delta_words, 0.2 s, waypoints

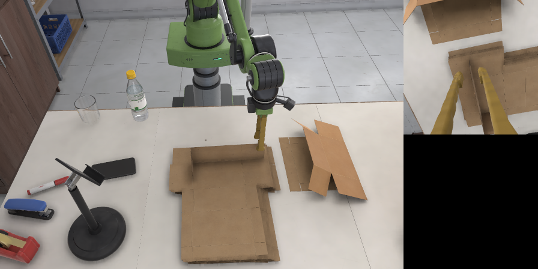R 146 805 739, 0 100 -1, 3 -1 -100, 36. Camera 917, -3 72 69, 100 5 0

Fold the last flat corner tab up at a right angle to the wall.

R down 32 away 1
